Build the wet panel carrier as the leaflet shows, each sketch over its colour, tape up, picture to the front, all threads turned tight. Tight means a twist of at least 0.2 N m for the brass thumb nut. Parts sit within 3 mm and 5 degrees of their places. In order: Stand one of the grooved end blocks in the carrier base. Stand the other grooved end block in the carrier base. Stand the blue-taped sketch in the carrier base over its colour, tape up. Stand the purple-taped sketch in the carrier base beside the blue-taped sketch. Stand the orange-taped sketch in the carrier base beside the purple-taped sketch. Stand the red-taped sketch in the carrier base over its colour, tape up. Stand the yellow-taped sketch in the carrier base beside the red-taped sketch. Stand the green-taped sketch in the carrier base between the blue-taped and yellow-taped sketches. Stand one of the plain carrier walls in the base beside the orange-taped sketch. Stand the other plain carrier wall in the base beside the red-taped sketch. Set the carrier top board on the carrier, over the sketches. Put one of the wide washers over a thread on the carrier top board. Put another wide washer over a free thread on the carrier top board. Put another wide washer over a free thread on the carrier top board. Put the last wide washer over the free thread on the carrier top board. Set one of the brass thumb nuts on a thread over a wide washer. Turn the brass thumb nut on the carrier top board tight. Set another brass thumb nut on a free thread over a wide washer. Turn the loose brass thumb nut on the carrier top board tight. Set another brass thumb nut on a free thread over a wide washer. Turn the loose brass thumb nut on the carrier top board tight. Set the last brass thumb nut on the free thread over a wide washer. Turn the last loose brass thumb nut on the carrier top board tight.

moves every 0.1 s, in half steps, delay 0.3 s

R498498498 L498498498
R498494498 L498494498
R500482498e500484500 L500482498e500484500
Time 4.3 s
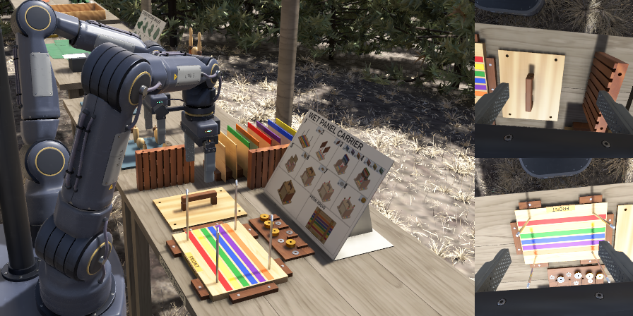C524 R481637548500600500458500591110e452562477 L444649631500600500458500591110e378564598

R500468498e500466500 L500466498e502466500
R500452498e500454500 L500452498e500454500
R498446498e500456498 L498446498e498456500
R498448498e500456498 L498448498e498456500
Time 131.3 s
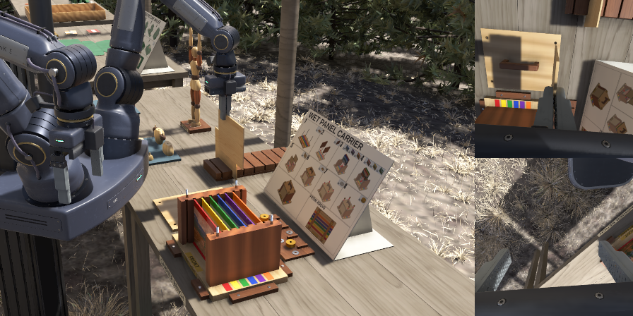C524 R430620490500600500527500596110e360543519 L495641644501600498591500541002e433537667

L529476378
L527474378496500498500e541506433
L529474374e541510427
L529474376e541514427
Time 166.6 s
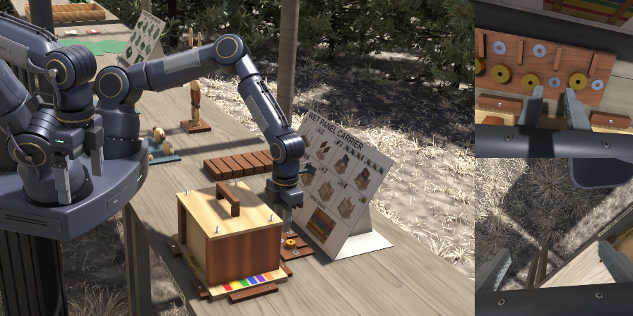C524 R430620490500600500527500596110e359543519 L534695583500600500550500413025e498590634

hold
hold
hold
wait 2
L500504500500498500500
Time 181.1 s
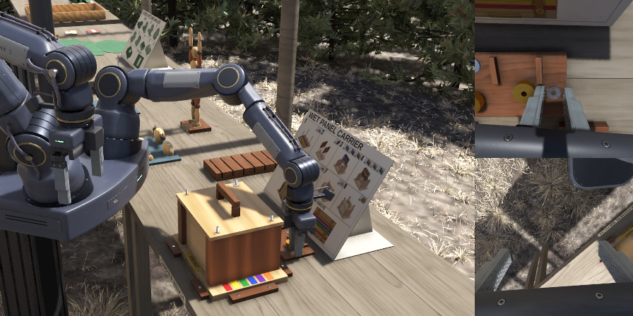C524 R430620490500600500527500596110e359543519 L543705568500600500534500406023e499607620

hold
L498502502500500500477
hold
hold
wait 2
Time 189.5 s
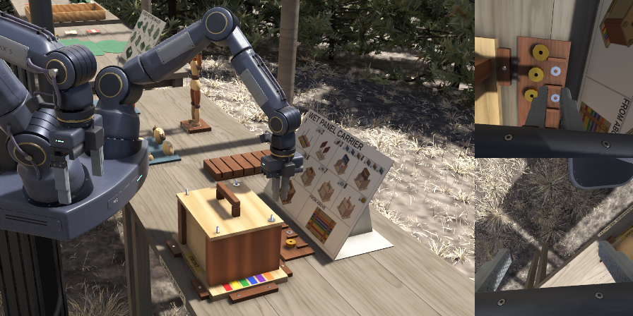C524 R430620490500600500527500596110e359543519 L534687605500600500590500545015e490572641

hold
hold
L498498502
L498500502
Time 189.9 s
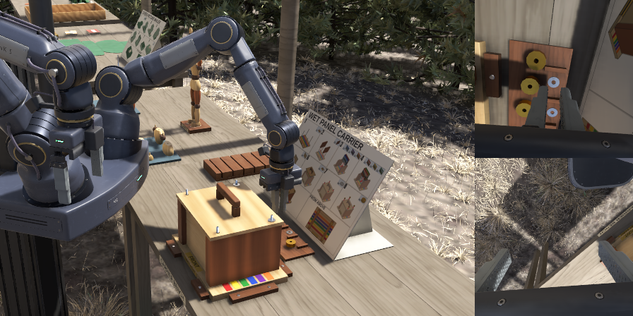C524 R430620490500600500527500596110e359543519 L534695606500600500588500547015e493578639

L498508500
L498520500
L498532500
L500536500
L500530500
L498522500500500500508
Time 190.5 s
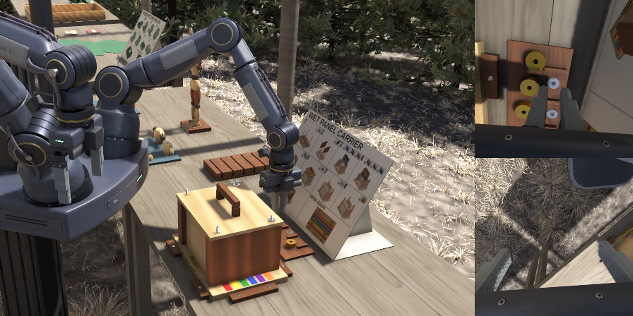C524 R430620490500600500527500596110e359543519 L534697606500600500589500547015e494579639

L498512500
hold
hold
hold
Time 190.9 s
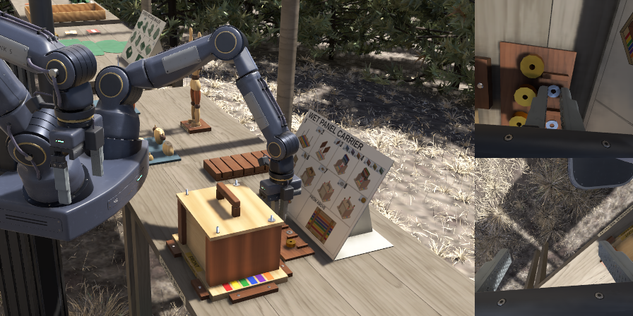C524 R430620490500600500527500596110e359543519 L534704606500600500589500546015e496584637

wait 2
L498502502
L498504502
L498506502
L498504500
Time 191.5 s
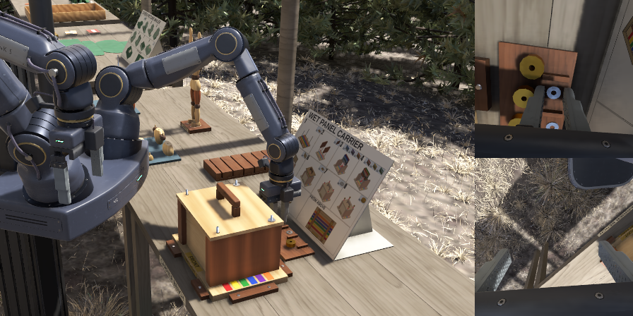C524 R430620490500600500527500596110e359543519 L534704606500600500589500547023e496585637

hold
L498502500500500500477
hold
hold
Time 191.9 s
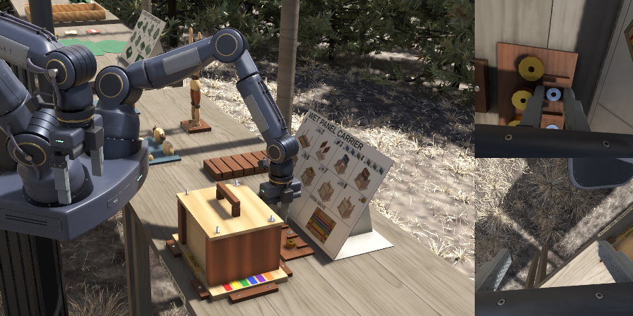C524 R430620490500600500527500596110e359543519 L534705606500600500589500547023e496585637

hold
hold
hold
hold
hold
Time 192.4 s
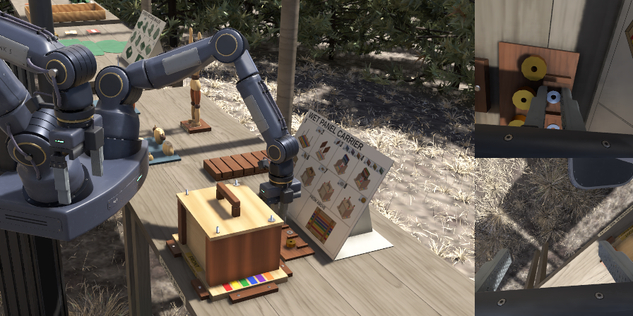C524 R430620490500600500527500596110e359543519 L534705606500600500589500547016e496585637

L498488502
L498470502
L500440500
L498416498
L493406492
L489402485
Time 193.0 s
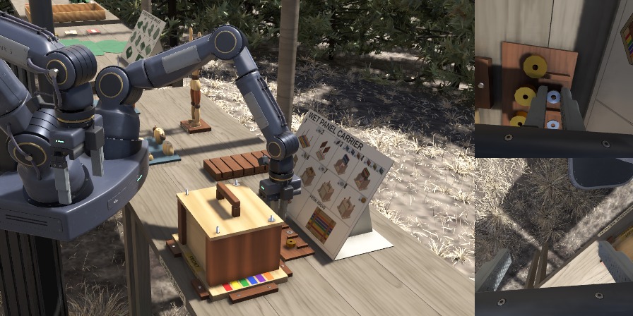C524 R430620490500600500527500596110e359543519 L534701606500600500588500547016e496583638

L480402471
L473404458
L464412440
L455424427
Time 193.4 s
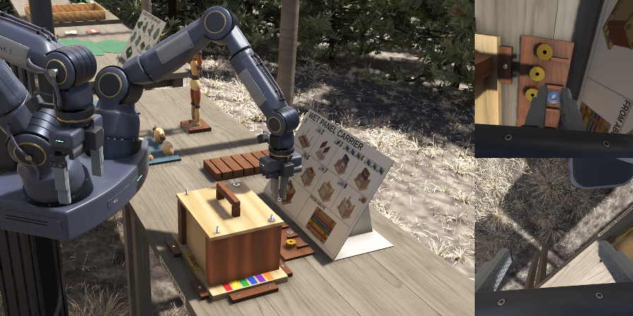C524 R430620490500600500527500596110e359543519 L533682604501600500588499547016e489571640

L446434412
L443444404
L441450400
L439452398
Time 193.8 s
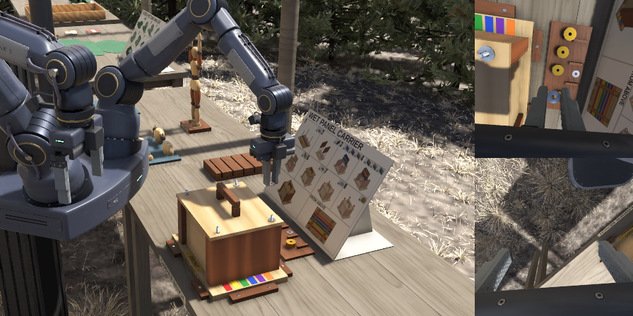C524 R430620490500600500527500596110e359543519 L525665590501600500589499547016e481561637

L439452398e480494449
L439452398
L439454400
L436456396
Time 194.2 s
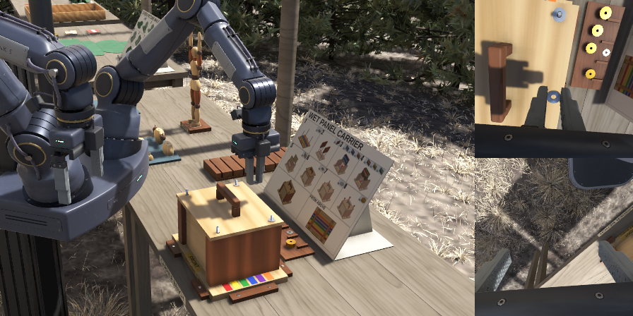C524 R430620490500600500527500596110e359543519 L513654569500600500589499547016e475557626

L439468398
L443490404
L455534429
L471568454
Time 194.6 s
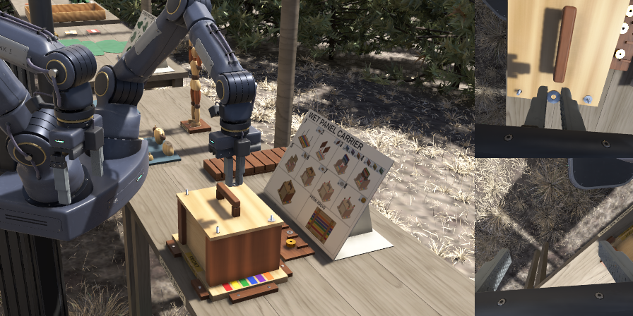C524 R430620490500600500527500596110e359543519 L500645547500600501589499547016e470556614

L487568483
L496544496
L500522504
L500506504
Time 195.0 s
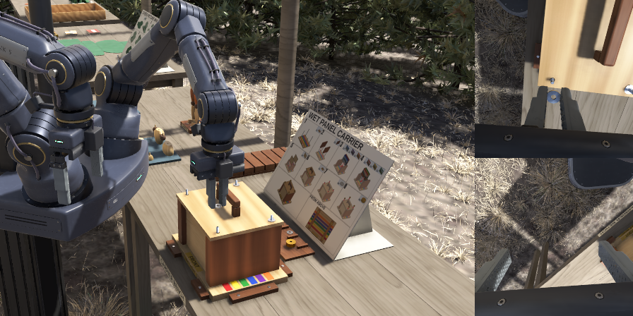C524 R430620490500600500527500596110e359543519 L492653533500600501589500546016e468562601

hold
hold
L498500502
L500504502
L500508502
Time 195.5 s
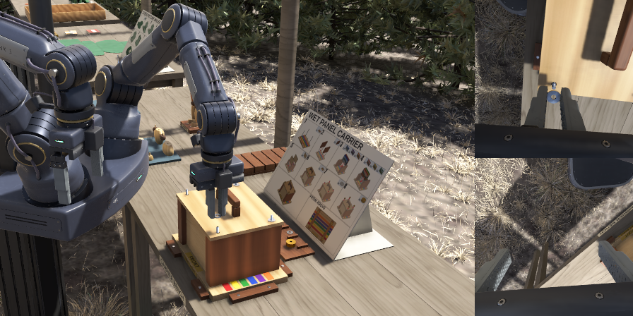C524 R430620490500600500527500596110e359543519 L492658533500600500588500547016e469565599

L500510502
L498510502
L498510502
L500510504
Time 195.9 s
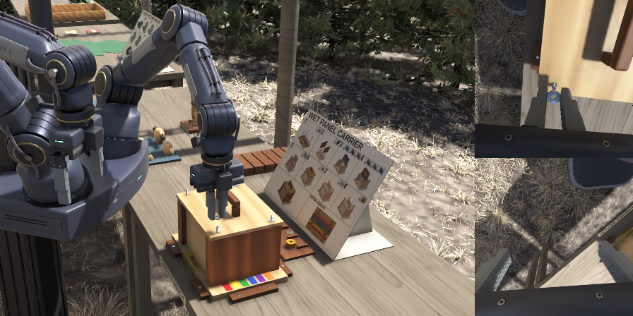C524 R430620490500600500527500596110e359543519 L492659533500600500589500547016e469565599

L500510504
L498510502
L498510502
L498508502
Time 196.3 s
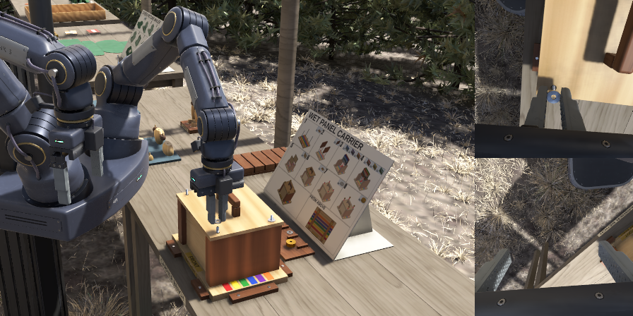C524 R430620490500600500527500596110e359543519 L492661533500600500588500547016e469566598

L498506502
L498506502
L498506502
L498506502
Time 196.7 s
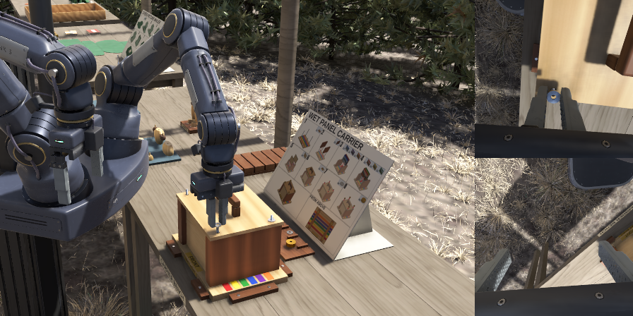C524 R430620490500600500527500596110e359543519 L492663533500600500589500547016e470567598

L498506502
L498508502
L498510502
L500510502
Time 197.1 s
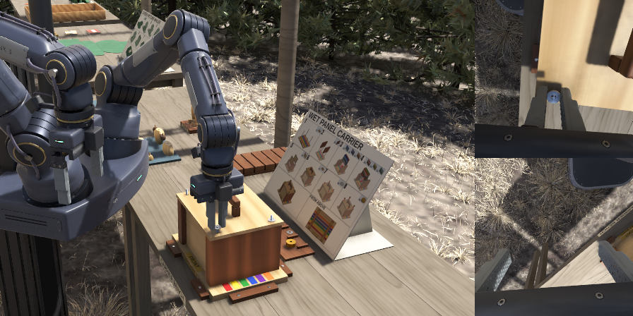C524 R430620490500600500527500596110e359543519 L492665533500600500589500547016e470568597

L500508502
L498506502
hold
hold
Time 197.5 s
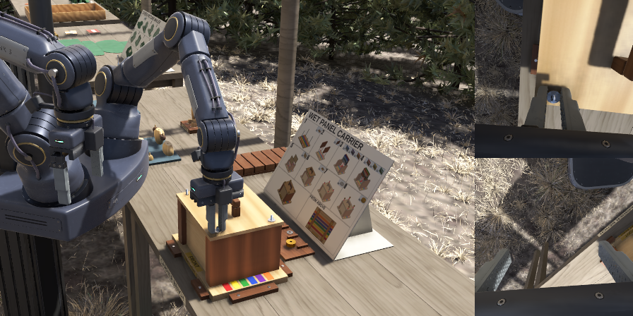C524 R430620490500600500527500596110e359543519 L492668532500600500589500547016e470569597

L498500504500500500510
hold
hold
hold
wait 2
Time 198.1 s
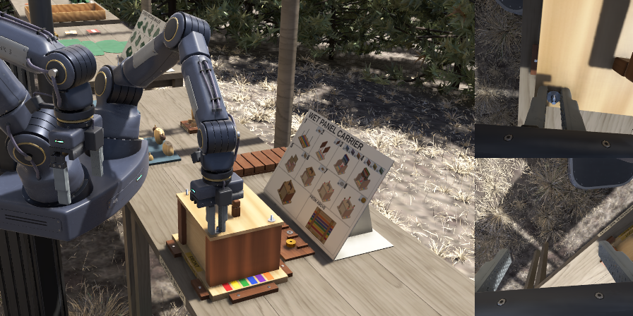C524 R430620490500600500527500596110e359543519 L492668533500600500589500547016e471569596

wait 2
L498484502
L498466502
L502438504
L507420512
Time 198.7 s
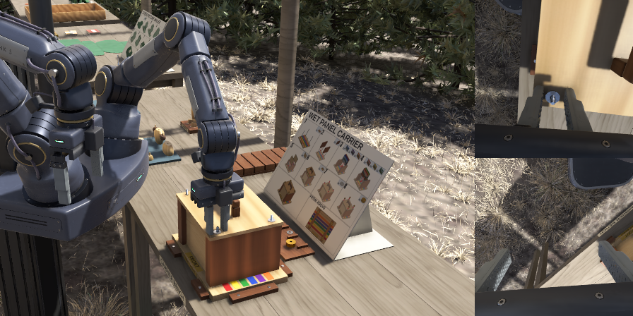C524 R430620490500600500527500596110e359543519 L492668533500600500588500547026e471569597

L522416532
L540430555
L560464578
L571500589
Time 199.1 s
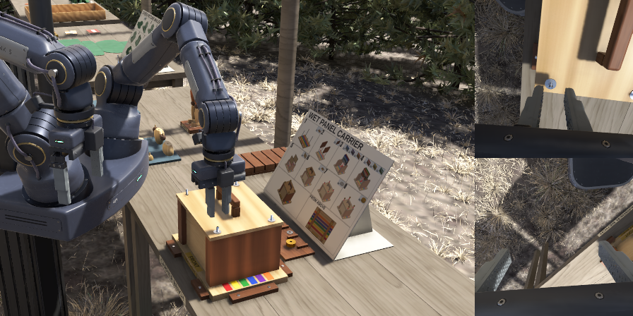C524 R430620490500600500527500596110e359543519 L493655534500600500589500546026e469564600

L579522599
L577530599500502500500
L575534599
L575534597
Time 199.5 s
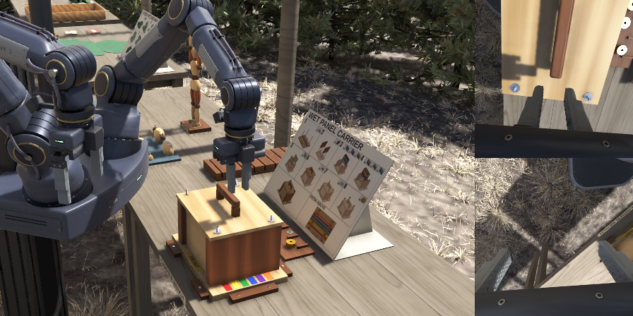C524 R430620490500600500527500596110e360543519 L506650550500600500589500547026e472559612

L575534597
L575538599500500500500
L571552591500502500500
L562568580
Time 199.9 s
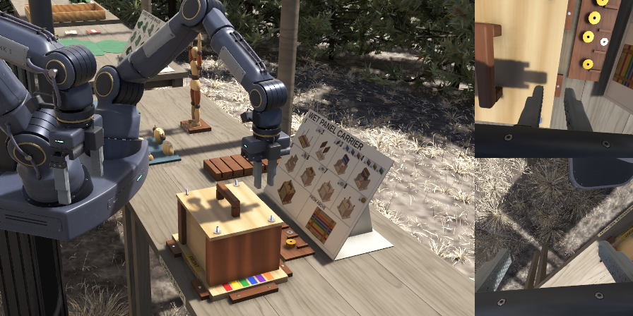C524 R430620490500600500527500596110e359543519 L522657570500600500589500546026e478561623

L551590565e544558525
L538602549
L522610532
L509598515
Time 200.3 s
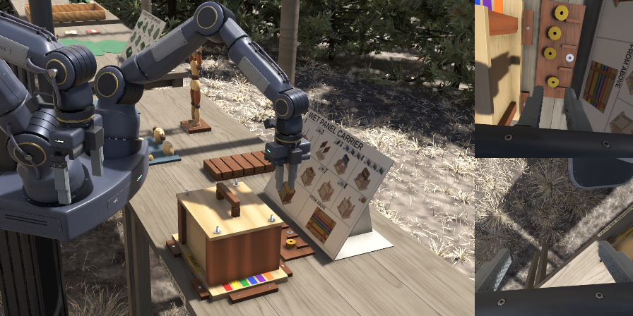C524 R430620490500600500527500596110e359543519 L535667586500600500589500545026e486568632

L502576506
L500546502
L498520500
L498506502
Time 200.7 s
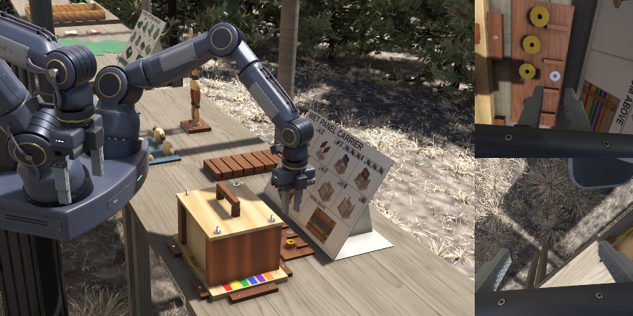C524 R430620490500600500527500596110e359543519 L541691594499600500589500545026e494581633

hold
hold
L500510500
L500524500
L500538502
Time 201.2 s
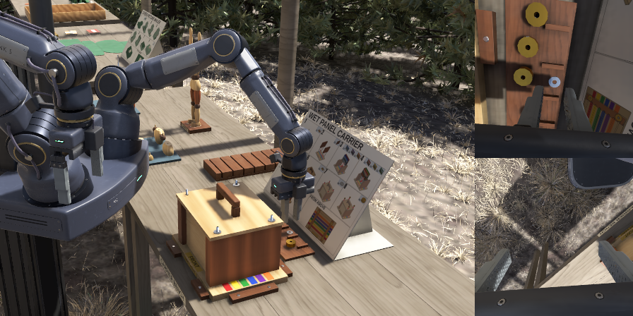C524 R430620490500600500527500596110e359543519 L541695594500600500589500545026e496585632

L498544504
L498538502
L498524500
L498510500
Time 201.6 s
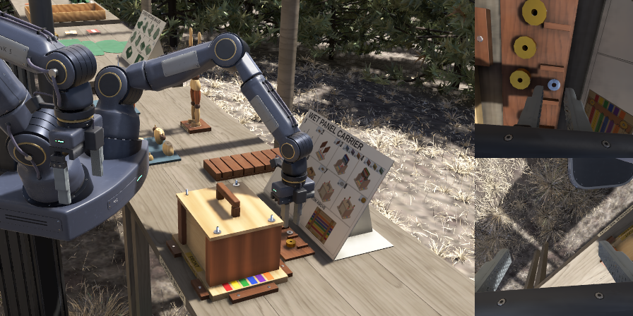C524 R430620490500600500527500596110e359543519 L541700594500600500589500545026e497588631

hold
hold
L498502502500500500474
hold
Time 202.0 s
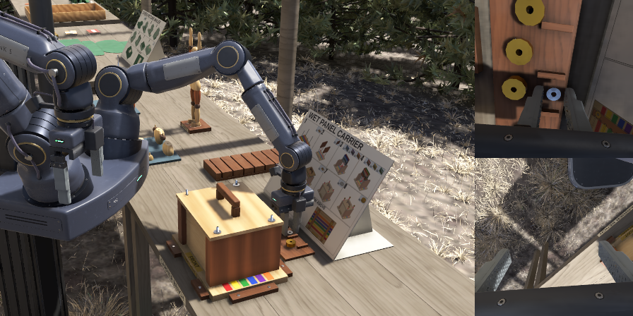C524 R430620490500600500527500596110e359543519 L541705594500600500589500545026e498592630

hold
hold
hold
hold
hold
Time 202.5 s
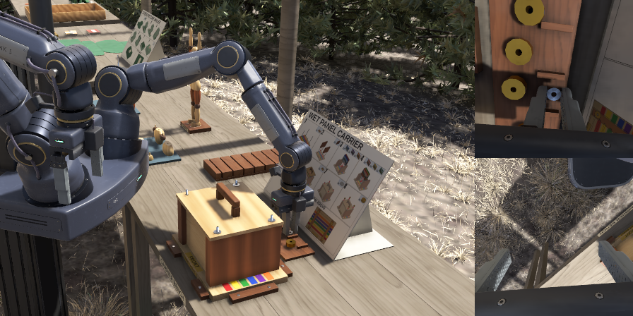C524 R430620490500600500527500596110e359543519 L541705594500600500589500545017e498592630

hold
L498488500
L498470500
L498440500
L496416500
L490404501
L480400497
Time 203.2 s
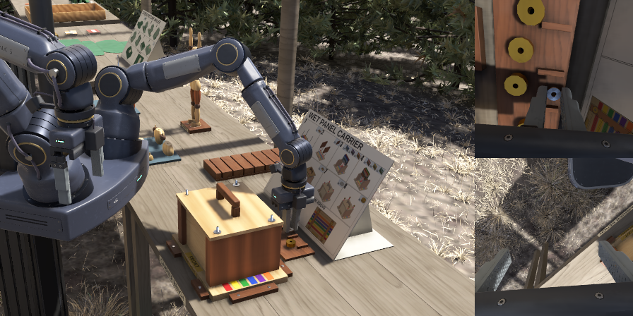C524 R430620490500600500527500596110e359543519 L541702594500600500589500545017e497590630

L466402494
L451406489
L431412485
L415422482
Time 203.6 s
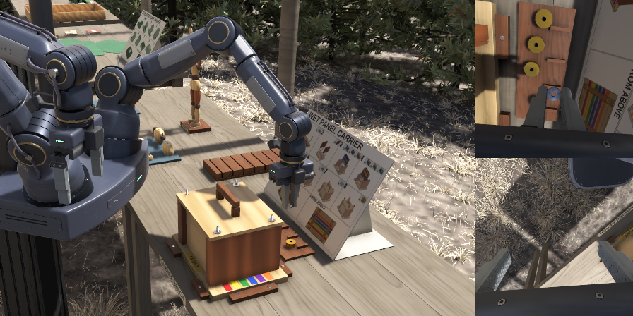C524 R430620490500600500527500596110e359543519 L539682593500600500589500545017e492577633

L400432479
L392442478
L388448476
L386450476
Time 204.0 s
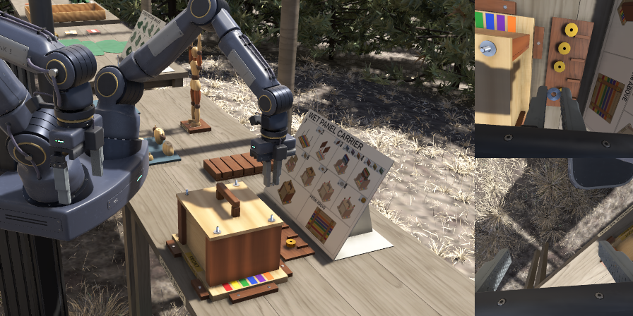C524 R430620490500600500527500596110e359543519 L524664590500600500589500545017e482561636

L386450476
L384452476
L384458474
L384472474
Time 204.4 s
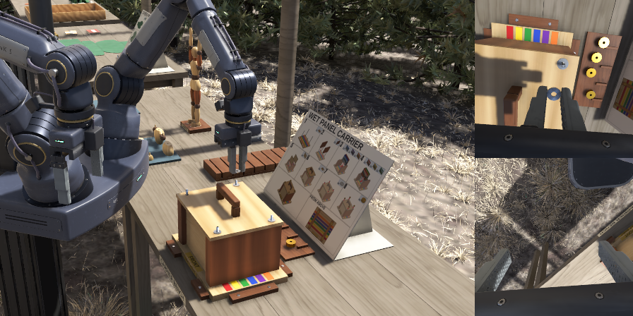C524 R430620490500600500527500596110e360543519 L500653584500600500589500545017e468549637

L406514481
L439554490
L472562496500498502500
L490546499
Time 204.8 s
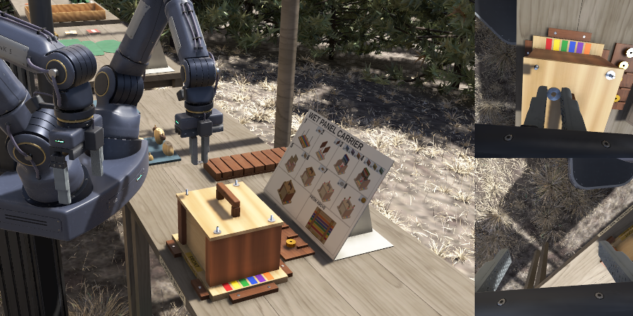C524 R430620490500600500527500596110e360543519 L477646579501600500589500545017e456541638

L496522500
L498506502
hold
hold
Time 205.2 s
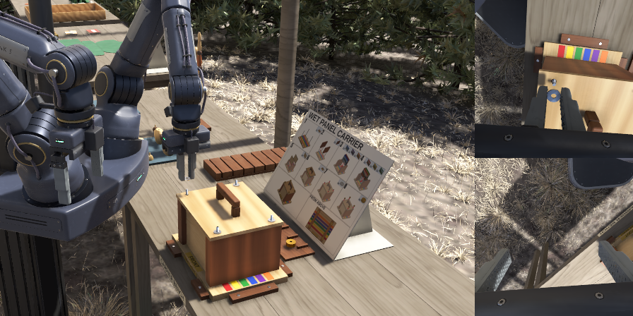C524 R430620490500600500527500596110e360543519 L471658577499600501589500546016e458543631

L500500502
L500504504
L498508504
L498510504
L498510504
L498510504e508506501
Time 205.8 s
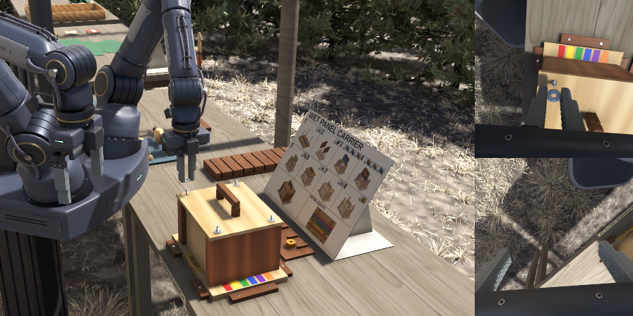C524 R430620490500600500527500596110e360543519 L471658578500600500589500546016e459544631

L498510504e508506499
L498510502e506504496
L498510502e504502494
L498510502e506502494
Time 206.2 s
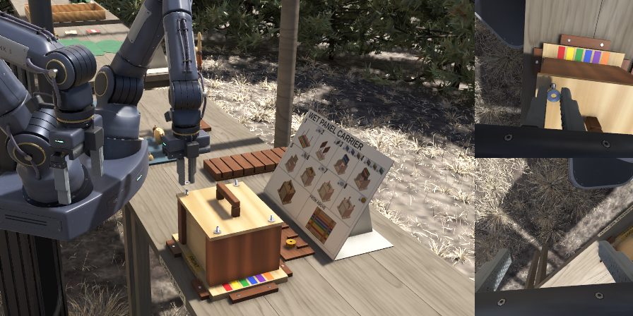C524 R430620490500600500527500596110e360543519 L471661578500600500589500546016e460544630

L498508502
L498508502
L498508502
L498506502
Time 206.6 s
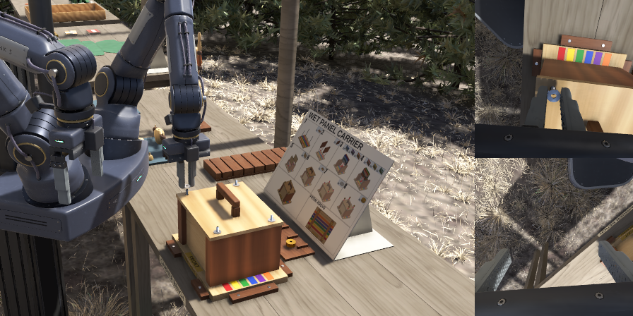C524 R430620490500600500527500596110e360543519 L471663578500600500589500546016e461545629

L498504502
L498506502
L498510502
L498510502
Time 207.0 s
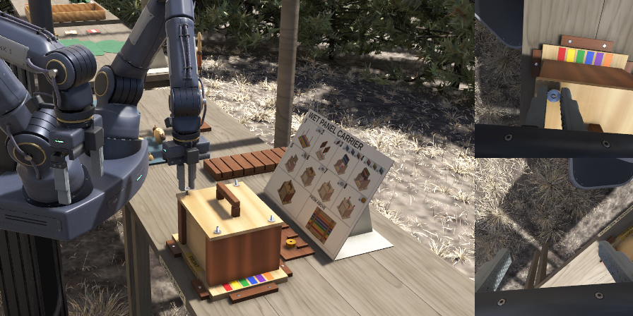C524 R430620490500600500527500596110e360543519 L471665578500600500589500546016e462546628

L498510502
L498510502
hold
hold
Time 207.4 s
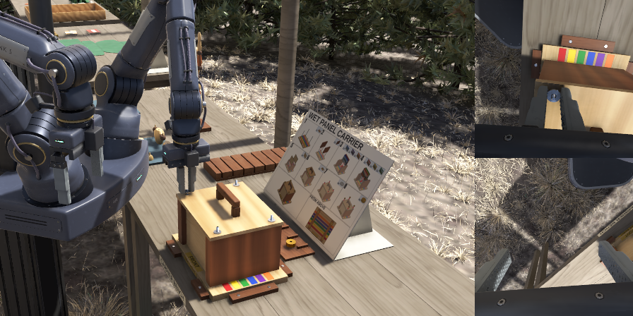C524 R430620490500600500527500596110e360543519 L471667578500600500589500546016e463547626

hold
L500500502500500500510
L500500502500500500509
hold
hold
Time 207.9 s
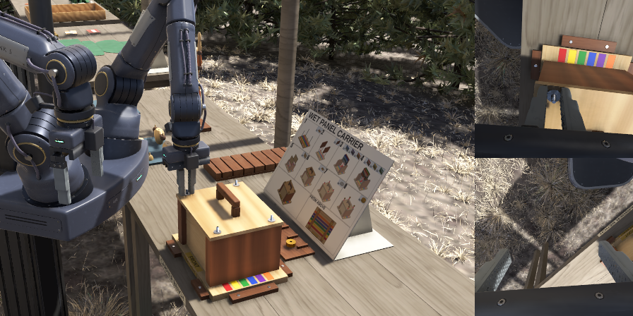C524 R430620490500600500527500596110e360543519 L471668578500600500589500546016e463547625

hold
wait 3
L498484502
L500466504
L515446513500496500500
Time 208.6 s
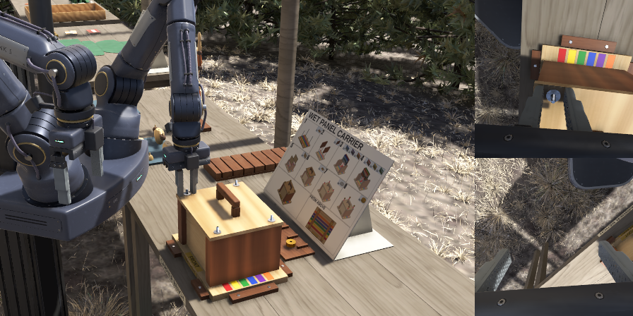C524 R430620490500600500527500596110e360543519 L471668578500600500589500546025e463547625

L536436526500492500510
L569458545500486500500
L596488559500480500500
L609508568500478500500
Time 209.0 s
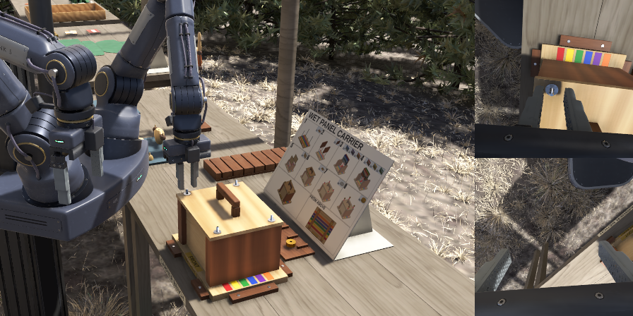C524 R430620490500600500527500596110e360543519 L472664578500600501589500546025e461545630

L609510568500476498500
L611512570500476498500
L607518567500478498500
L599538563500478498500
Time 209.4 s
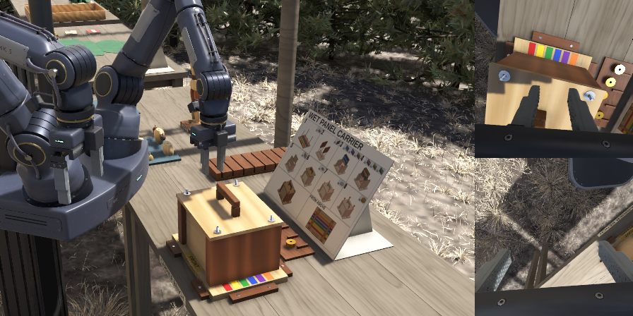C524 R430620490500600500527500596110e360543519 L490657590499600500582500557035e463545640

L588562558500480500500
L569588545500486500500
L548608531500490498500
L523614514
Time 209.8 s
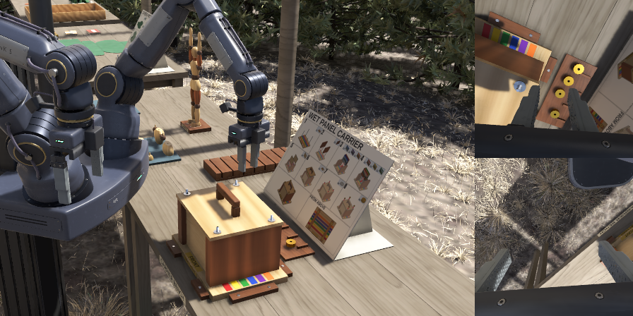C524 R430620490500600500527500596110e360543519 L513662604500600500571500570035e471551644

L506606506500498498500
L498580502
L498546500
L498522500
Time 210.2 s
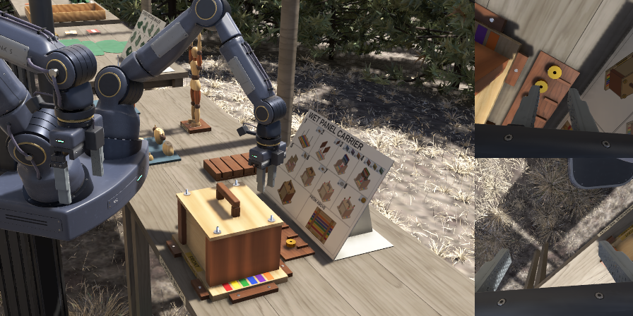C524 R430620490500600500527500596110e359543519 L524683611500600500565500576035e484564642

hold
hold
hold
hold
